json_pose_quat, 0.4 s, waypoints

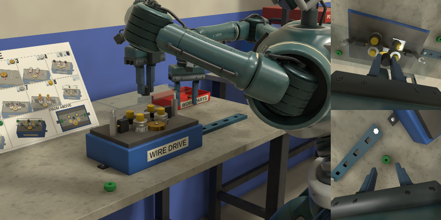R 399 -244 87, 0 1 -100, 82 57 1, 46. L 444 8 187, -1 1 -100, -44 -90 0, 23. Base. Camera -4 1191 514, 30 -91 -29, -95 -31 0
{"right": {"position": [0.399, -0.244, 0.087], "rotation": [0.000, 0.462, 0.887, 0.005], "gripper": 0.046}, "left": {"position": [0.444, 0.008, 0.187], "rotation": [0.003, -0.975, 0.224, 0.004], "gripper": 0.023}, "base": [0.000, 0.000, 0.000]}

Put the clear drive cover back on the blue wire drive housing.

{"right": {"position": [0.399, -0.244, 0.086]}, "left": {"position": [0.445, 0.008, 0.160], "rotation": [0.002, -0.975, 0.224, 0.003], "gripper": 0.010}}
